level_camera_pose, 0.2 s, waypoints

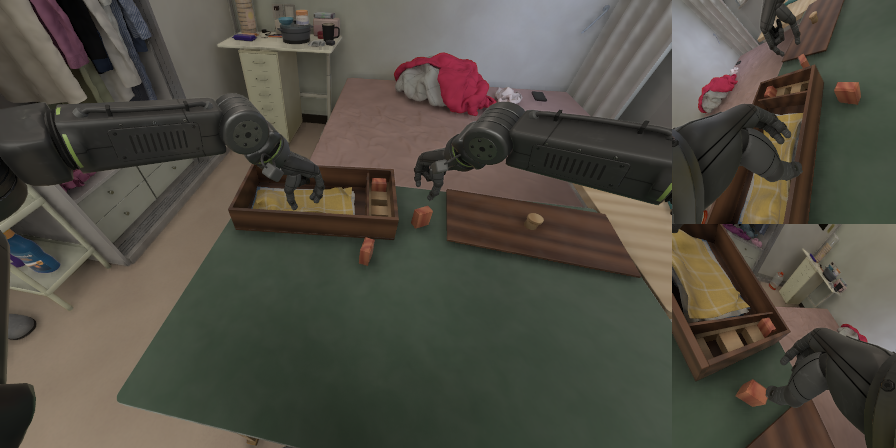R 192 378 470, 0 100 1, -33 -1 94, 22, tips 13 15 104, 13 63 105, 6 37 63, -8 34 55, -18 33 50. L -64 372 425, -4 100 -7, -79 -7 -61, 35, tips 13 -16 105, 20 -63 105, 6 -63 106, -8 -34 56, -17 -33 50. Base. Camera 480, 0 72 69, 100 0 0
R548595367500600501467499594022t500500500i500500500m500500500r500500500l500500500 L484593356496600493421493439035t500500500i500500500m500500500r500500500l500500500 B500500500

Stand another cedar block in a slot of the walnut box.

R550595365500600500464500593022 L491593353496600495409495460035i500501500 B501500500
